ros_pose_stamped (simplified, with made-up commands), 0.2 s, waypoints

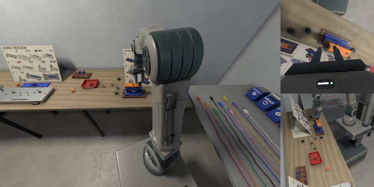R 486 -44 139, 0 0 -100, -17 98 0, 39. Camera -2 123 556, 64 -23 -73, -33 -94 0
pose: {position: {x: 0.4859, y: -0.0436, z: 0.1392}, orientation: {x: 0.088, y: -0.996, z: 0.000, w: 0.001}}
gripper: {position: 0.0391}

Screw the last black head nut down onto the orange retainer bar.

pose: {position: {x: 0.4952, y: -0.0177, z: 0.1475}, orientation: {x: 0.275, y: -0.961, z: 0.000, w: 0.001}}
